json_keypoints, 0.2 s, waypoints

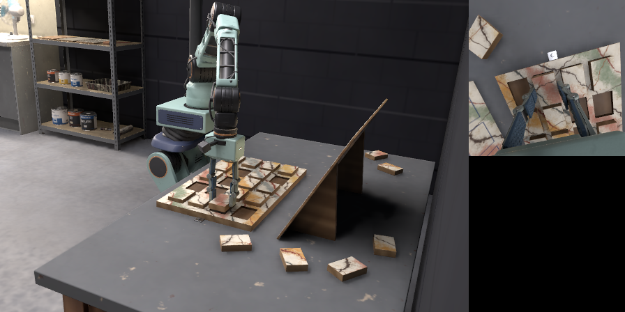R 362 -492 54, 0 0 -100, -100 2 0, 50. Base. Camera 873 -1581 599, -38 86 -33, 91 42 4
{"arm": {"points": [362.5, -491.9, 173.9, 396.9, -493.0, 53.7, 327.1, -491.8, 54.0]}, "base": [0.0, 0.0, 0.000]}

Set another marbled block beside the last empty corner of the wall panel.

{"arm": {"points": [362.7, -491.3, 167.9, 394.3, -492.3, 47.8, 330.1, -491.2, 48.0]}, "base": [-0.2, 0.2, 0.000]}
